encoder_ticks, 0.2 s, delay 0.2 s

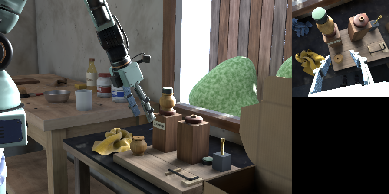R joints 1 20 13 133 -66 4 -116, 485 90 982, 42 8 -90, 19 -98 0, 76. Torso joints 428. Base. Camera 37 -978 1260, 39 90 -19, 92 -39 1
2054,2275,2194,3564,1301,2098,730,76,428,0,0,2048

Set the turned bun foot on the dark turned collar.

1714,2298,1846,3597,1326,1973,756,76,428,0,0,2048
